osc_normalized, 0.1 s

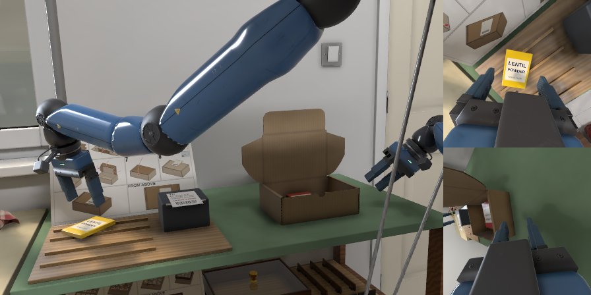R 478 -197 73, 40 60 -69, 3 -77 -64, 40. L 552 606 101, 18 -19 -97, -74 -67 0, 94. Base. Camera -428 517 376, 95 -27 -17, -28 -96 -4

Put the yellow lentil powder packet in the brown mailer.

[0.000, 0.000, 0.000, 0.000, 0.000, 0.000, 0.14, 0.000, 0.000, 0.000, 0.000, 0.000, 0.000, -1.00, 0.000, 0.000, 0.000]
